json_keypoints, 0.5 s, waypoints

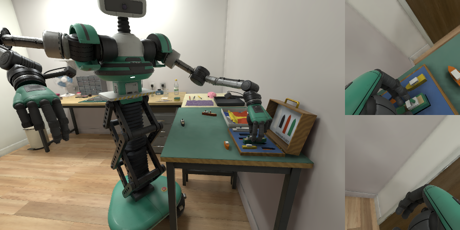R 414 -396 200, 25 2 -97, 97 9 25, 21, tips 14 29 124, 24 65 125, 7 65 126, -10 40 66, -21 39 60. L 627 229 45, 3 5 -100, -70 72 1, 16, tips 16 -30 124, 24 -60 126, 7 -61 125, -10 -43 56, -22 -42 51. Base. Camera 845 -413 347, -72 63 -30, 67 74 -4
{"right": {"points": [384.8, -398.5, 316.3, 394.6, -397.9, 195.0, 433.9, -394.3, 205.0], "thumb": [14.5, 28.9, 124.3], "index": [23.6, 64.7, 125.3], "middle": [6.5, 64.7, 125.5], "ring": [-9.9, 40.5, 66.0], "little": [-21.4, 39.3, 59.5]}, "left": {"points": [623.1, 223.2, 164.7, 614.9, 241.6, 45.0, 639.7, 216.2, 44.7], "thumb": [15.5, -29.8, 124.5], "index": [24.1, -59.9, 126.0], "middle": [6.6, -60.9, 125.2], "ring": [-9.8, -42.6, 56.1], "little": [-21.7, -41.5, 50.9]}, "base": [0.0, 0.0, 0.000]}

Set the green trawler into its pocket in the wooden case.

{"right": {"points": [384.4, -398.2, 316.5, 394.4, -397.8, 195.2, 433.8, -394.0, 205.3], "thumb": [14.4, 28.7, 124.3], "index": [23.8, 65.1, 125.4], "middle": [6.6, 65.2, 124.7], "ring": [-9.9, 40.5, 65.6], "little": [-20.8, 39.6, 59.6]}, "left": {"points": [625.3, 224.9, 161.9, 619.2, 235.1, 42.1, 633.7, 220.2, 41.8], "thumb": [18.0, -46.9, 119.4], "index": [22.3, -50.2, 122.9], "middle": [5.9, -53.9, 122.3], "ring": [-9.9, -42.8, 56.0], "little": [-21.0, -40.8, 51.5]}, "base": [0.0, 0.2, 0.000]}
